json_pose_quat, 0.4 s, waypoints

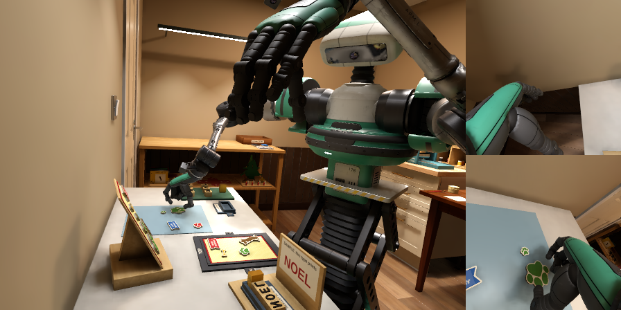R 360 -431 20, 0 0 -100, 28 -96 0, 34, tips 16 13 109, 15 80 110, 6 43 74, -10 40 66, -21 39 59. L 632 150 379, 0 -1 -100, -100 0 0, 96, tips 15 12 123, 21 -106 124, 4 -106 125, -13 -107 122, -28 -104 102. Base. Camera 897 356 382, -70 -70 -17, -71 70 8
{"right": {"position": [0.360, -0.431, 0.020], "rotation": [0.000, 0.990, 0.139, -0.002], "gripper": 0.034, "thumb": [0.016, 0.013, 0.109], "index": [0.015, 0.080, 0.110], "middle": [0.006, 0.043, 0.074], "ring": [-0.010, 0.040, 0.066], "little": [-0.021, 0.039, 0.059]}, "left": {"position": [0.632, 0.150, 0.379], "rotation": [0.004, 0.707, -0.707, 0.002], "gripper": 0.096, "thumb": [0.015, 0.012, 0.123], "index": [0.021, -0.106, 0.124], "middle": [0.004, -0.106, 0.125], "ring": [-0.013, -0.107, 0.122], "little": [-0.028, -0.104, 0.102]}, "base": [0.000, 0.000, 0.000]}

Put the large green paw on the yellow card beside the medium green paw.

{"right": {"position": [0.358, -0.430, 0.004], "rotation": [0.000, 0.991, 0.135, -0.002], "gripper": 0.033, "index": [0.016, 0.080, 0.110], "ring": [-0.010, 0.040, 0.065]}}
